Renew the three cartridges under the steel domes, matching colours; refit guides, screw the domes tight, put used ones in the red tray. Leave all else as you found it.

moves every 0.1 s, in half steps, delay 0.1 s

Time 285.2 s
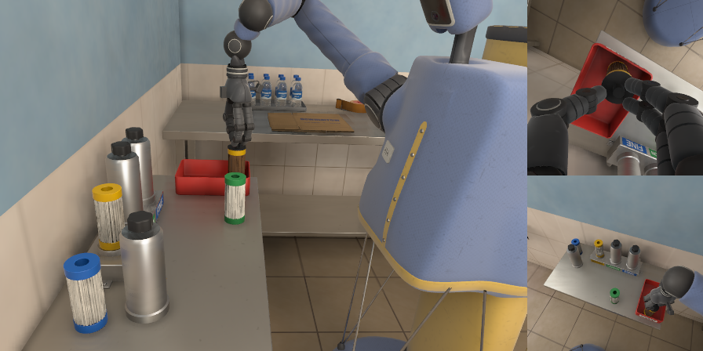C523 R483587532500600500547500412024t500476677i515523678m485522678e529487629

hold
hold
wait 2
R501496498
Rm500501500
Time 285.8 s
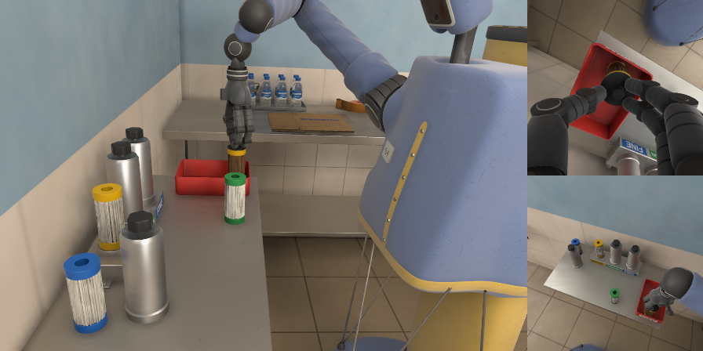C523 R483588532500600500547500412024t500476677i515523678m485522678e529487629

Rt500505500i500496500m500496500
Ri500495500m500495500
Rt500505500
Rt500505500i500495500m500495500
Rt500505500i500495500m500495500
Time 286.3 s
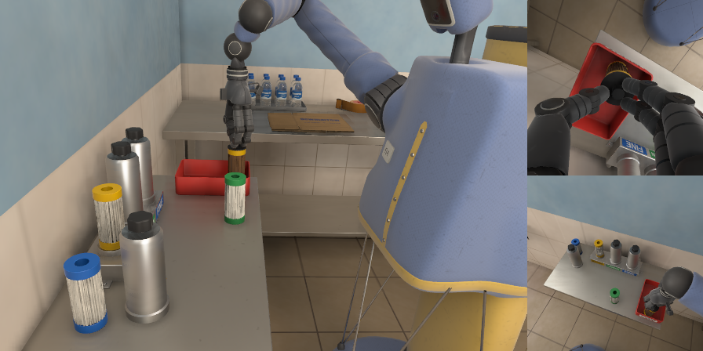C523 R483588532500600500547500412015t500481677i515519678m485518678e528487628

Rt500505500i500495500m500495500
Rt500505500i500495500m500495500
Rt500500499i500500499m500495500
Rt500503499i500498499m500498499
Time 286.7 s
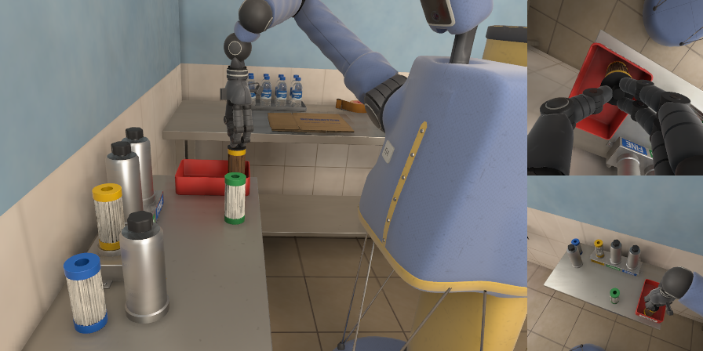C523 R483588532500600500547500412007t500485677i515515679m485514678e529487628

Rt500506497i500495498m500497498
Rt500508497
Rt500506497
Rt500506498m500497499
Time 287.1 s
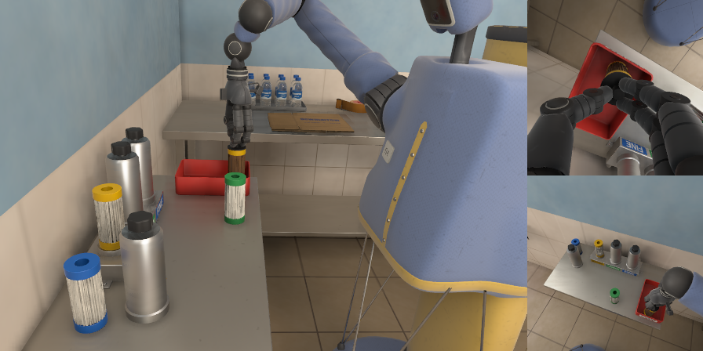C523 R483588532500600500547500412005t500486677i515515678m485513678e528487628

hold
Ri500495498
hold
hold
R501478498i500494498m500496498
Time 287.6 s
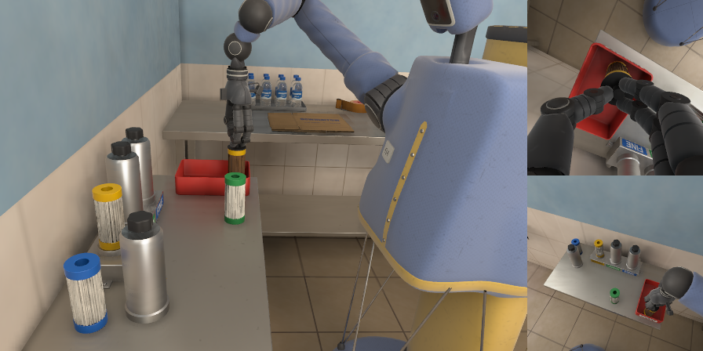C523 R483588532500600500547500412005t500486677i515515678m485513678e528487628

R502460493
R501458471t500506497
R496466445e479462458
R489474418e461452436
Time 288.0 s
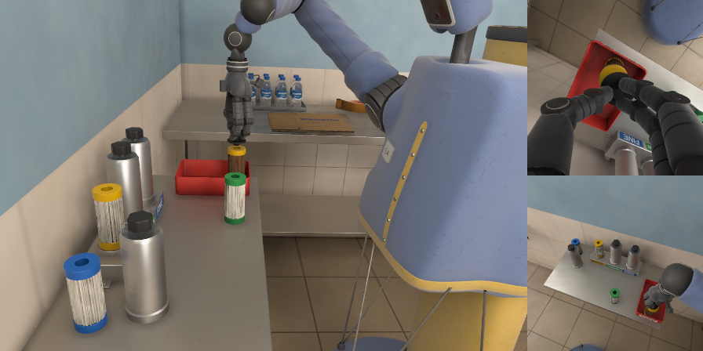C523 R482581528500600500547500412004t500486676i515514678m485512677e529484626

R482476401t500507498e449454422
R477480394m500496499e445460417
R475482395t500508497i500493497e447468417
R471482396e447474417
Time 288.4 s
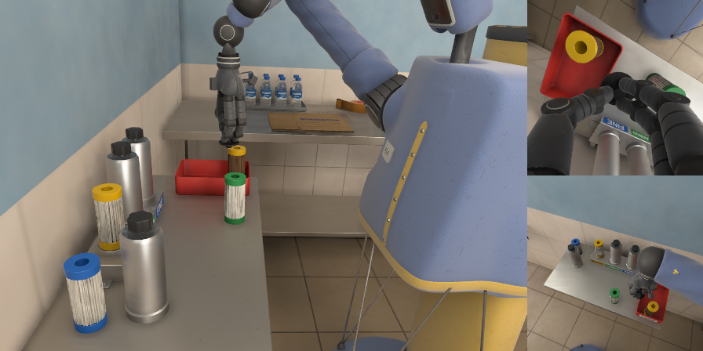C523 R478577507500600501547501412004t500487677i515515678m485512678e518472609

R467484399t500507497m500495498e449478416
R464484400e451480414
R459486399e454484413
R456486402
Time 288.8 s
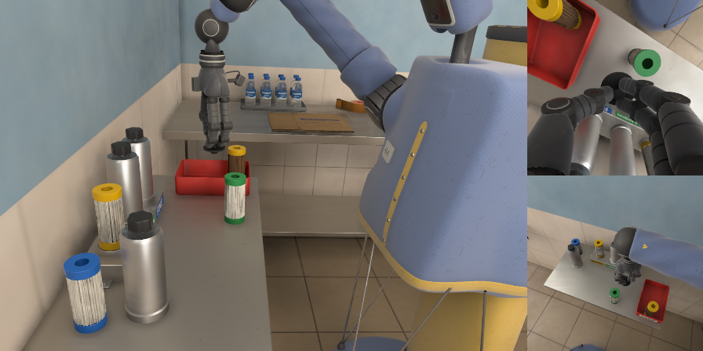C523 R470574485500600501547501412004t500487677i515514678m485512678e507465588

R454486402
R451486405
R447488406e466494410
R443488407e471494406
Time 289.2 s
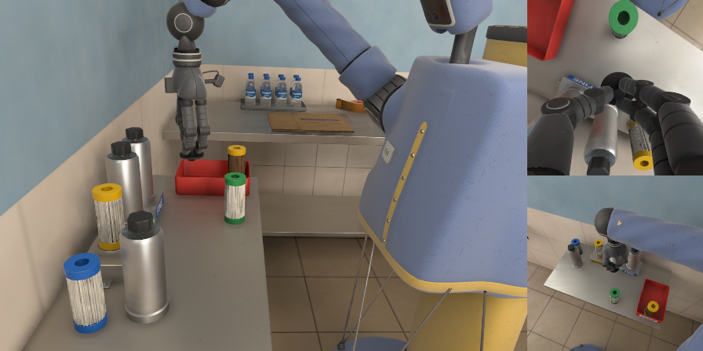C523 R459571464501600501547500412004t500487677i515514678m485512678e497462567

R441490410e472502408
R438490415e472508410
R435490416e474508408
R431492419e475510405
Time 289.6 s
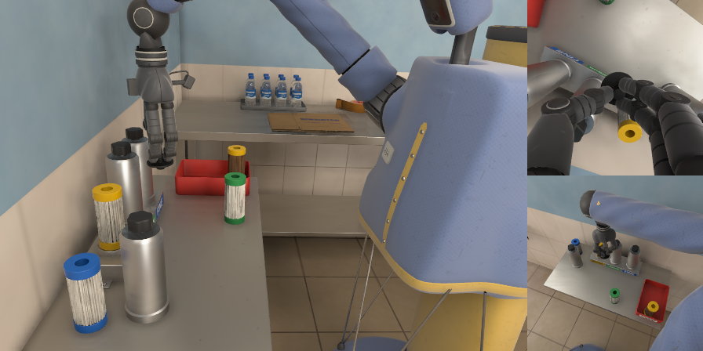C523 R445569445501600501547500412004t500487677i515514678m485512678e492461545

R430496421e477516405
R432500431e481520412
R437506442e482522422
R460510465
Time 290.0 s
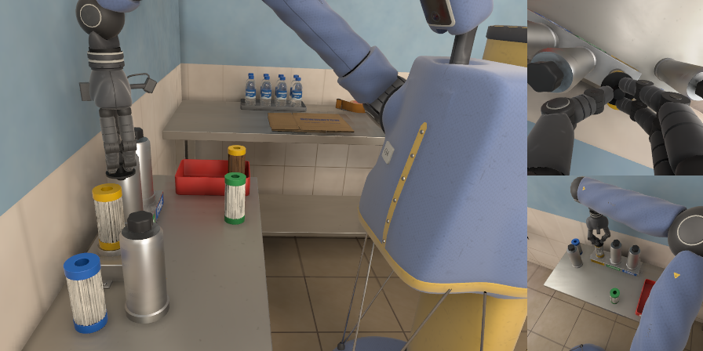C523 R428570427501600501547500412004t500487677i515514678m485512678e487465520

R484514486
R498508499
hold
hold
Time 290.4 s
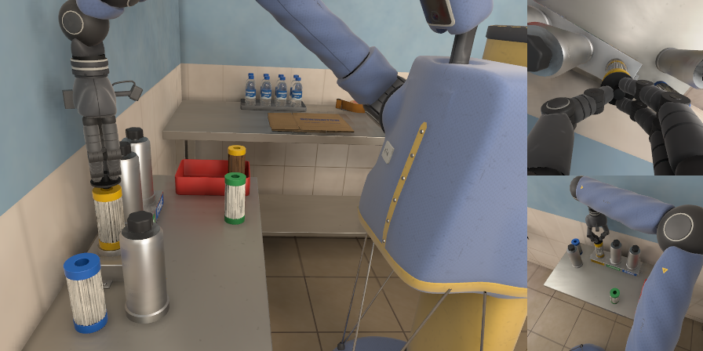C523 R426572426500600500547500412004t500487677i515514678m485512678e485467518

R502498499
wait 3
R502498499
hold
hold
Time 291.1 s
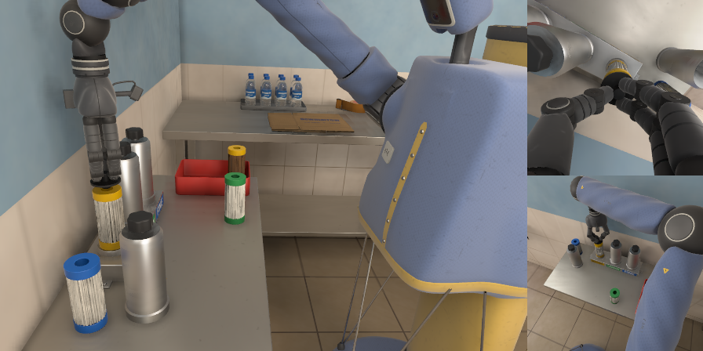C523 R425572426500600500547500412004t500487677i515514678m485512678e485467519

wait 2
R502500499
R502502499
R504506499
R503508497
R503510497
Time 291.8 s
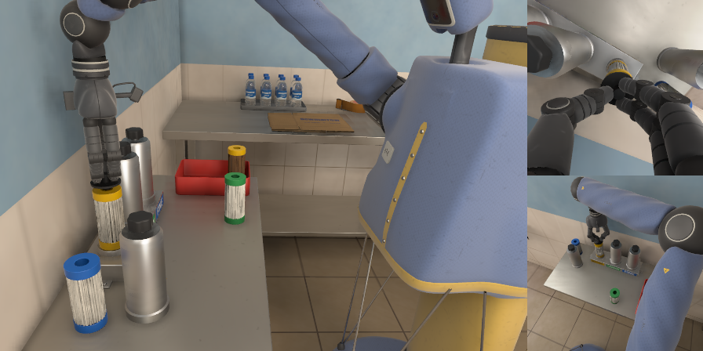C523 R425573426500600500547500412004t500487677i515514678m485512678e485467519

R503510497
R502508499
R502506499
hold
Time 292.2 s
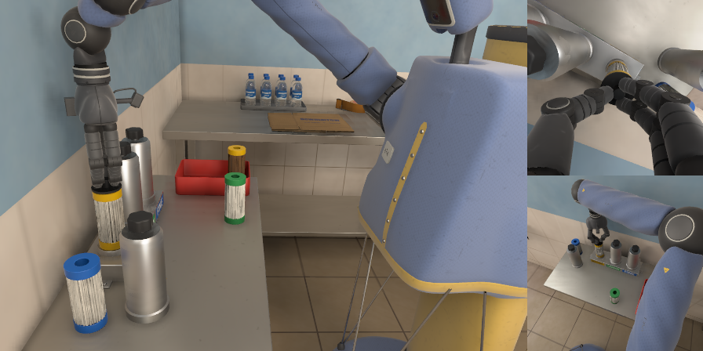C523 R425576426500600500547500412004t500487677i515514678m485512678e484468519

R502498499
R501498498
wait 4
R504496499t500506497i500494498m500497499
Rt500503499i500497499m500499500
Rt500499500i500501500m500501500
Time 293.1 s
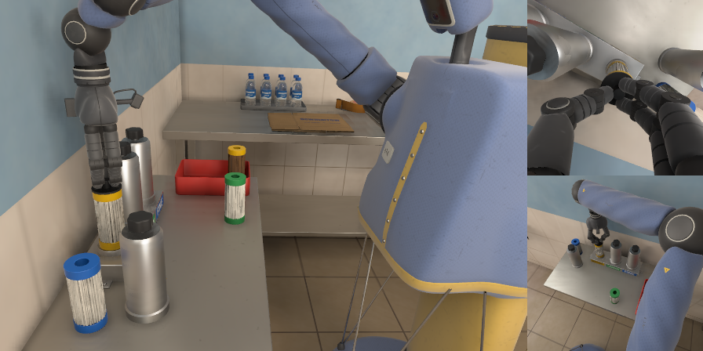C523 R425576426500600500547500412004t500487676i515514678m485512678e484469519

Rt500498500i500502500m500502500
Rt500497500i500503500m500503500
Rt500496500i500504500m500504500
Rt500491500i500509500m500510500
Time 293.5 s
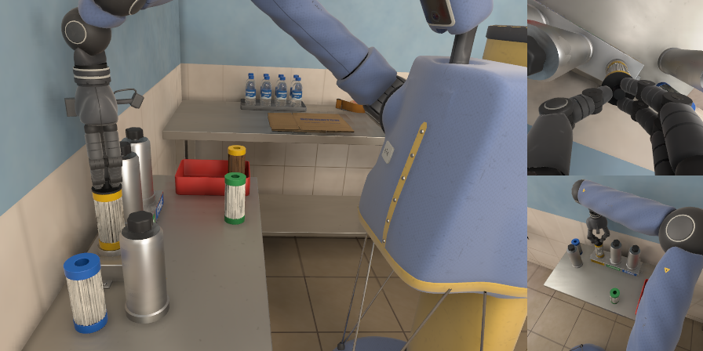C523 R425576426500600500547500412009t500484677i515517678m485514678e484469519

Rt500492500i500510500m500511500
Rt500494500i500507500
Ri500501500m500503500
Ri500498500
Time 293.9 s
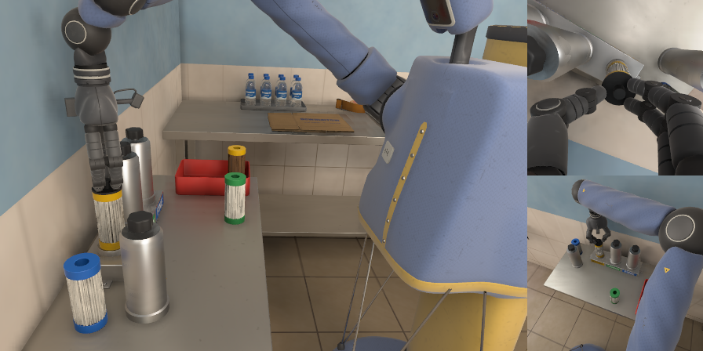C523 R425576426500600500547500412027t500476677i515526678m485525678e484468519

Ri500497500m500499500
hold
R503496497
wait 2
R501498498
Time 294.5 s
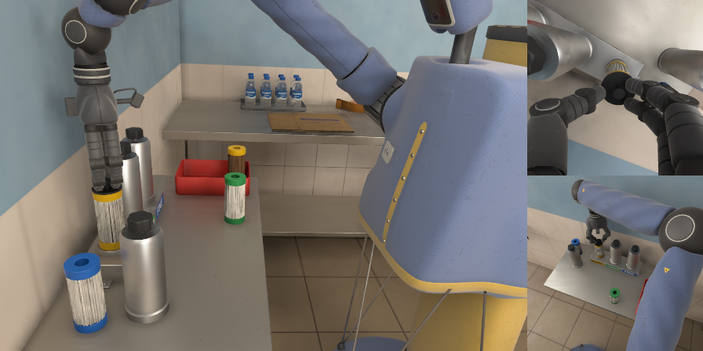C523 R426575426500600500547500412026t500475677i515524678m485524678e484468519

hold
R501488498
R504470499
R512460491500498500500
R523464476500494500500
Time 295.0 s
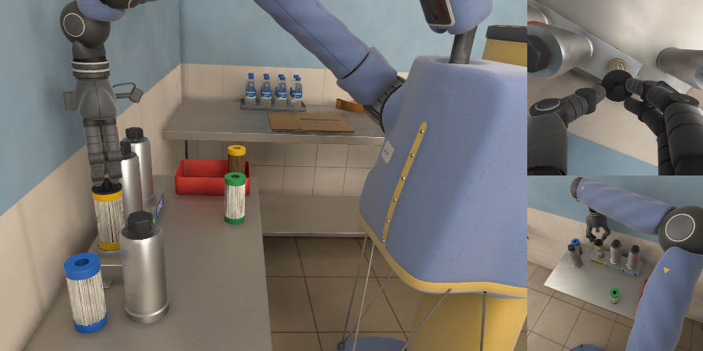C523 R426572426500600500548500412026t500475677i515524678m485524678e485467519

R535476454500490500500
R551488435500486500500
R563496426500484500500t500491500i500509500m500508500e511494447
R565502423500484500500t500487500i500513500m500512500e513494445
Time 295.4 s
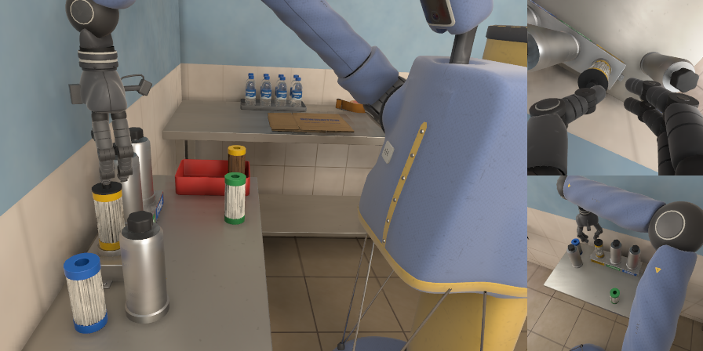C523 R434568415500600500555500416026t500475677i515524678m485524678e487465513

R567504423500482500500
R565506425500482500500
R557506433500486500500
R547504444499488498500
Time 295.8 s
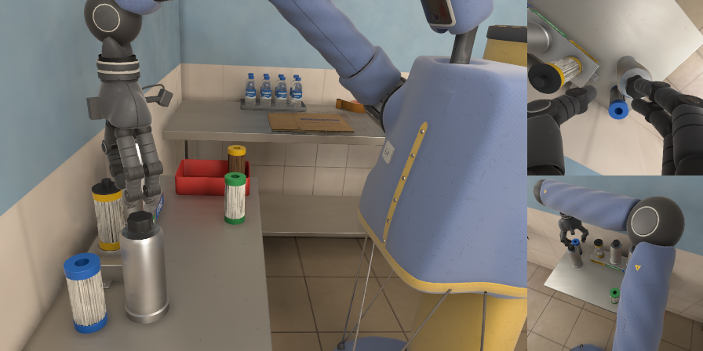C523 R448569399500600501565501424051t500463677i515536678m485536678e490463502

R530502463498492499500
R514500484
hold
R502496501500500500500
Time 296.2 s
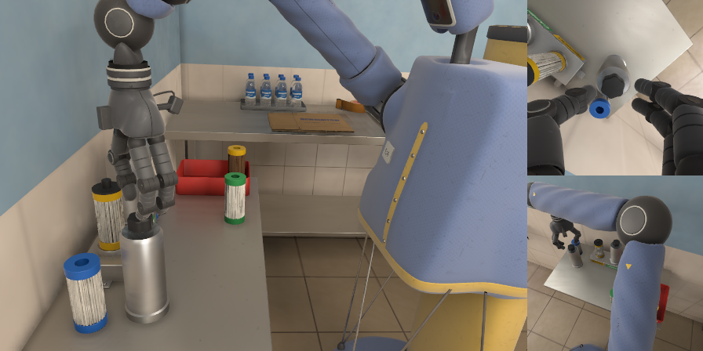C523 R453570392500600500569500427051t500462677i515536678m485536678e491464496

R502498499
R500504500
R495514503
R493524504
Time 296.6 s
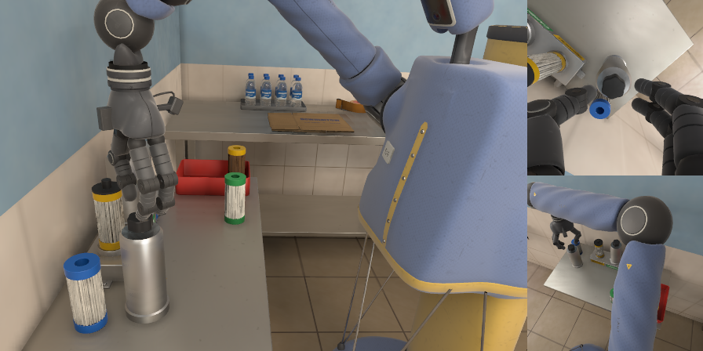C523 R453571393500600500569500427051t500462677i515536678m485536678e491464496

R497534503
R500532500e487516497
R502518499
R504506499t500509500i500491500m500492500
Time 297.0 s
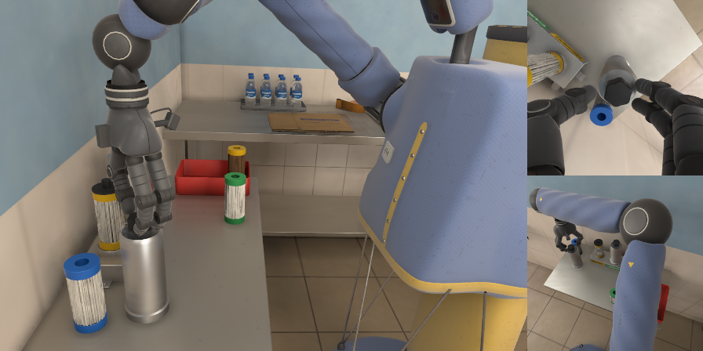C523 R451578393500600500569500427051t500462677i515536678m485536678e488467496

R504502499t500512500i500488500m500489500
R501502498t500512500i500488500m500489500
Rt500503499i500498499m500498500
Rt500510496i500493497m500493498
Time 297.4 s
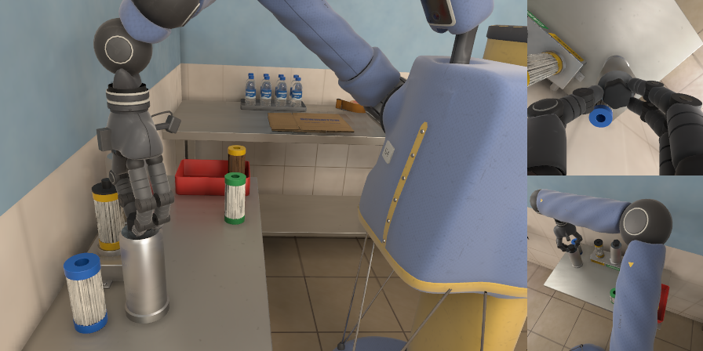C523 R452578393500600500569500427033t500472677i515527679m485528678e488468496

Rt500520491i500485494m500485494
R502498499t500527489i500479493m500480493
R502484499t500525489
R502458499t500526489i500479493m500479493
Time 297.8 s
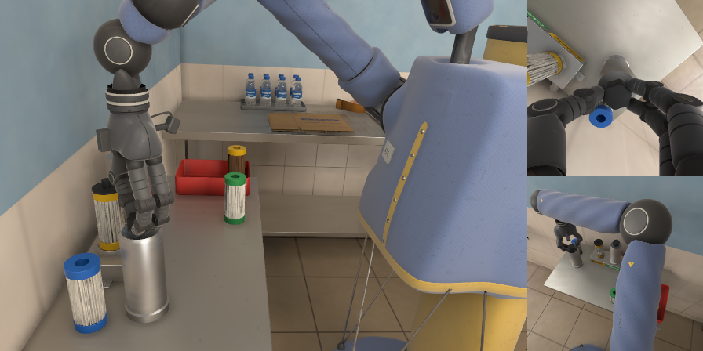C523 R451579393500600500569500427030t500474675i515526677m485527677e488468496

R504440499500490500500
R504434501500474500500
R502440506500466500500
R497444511500464500500e537464499
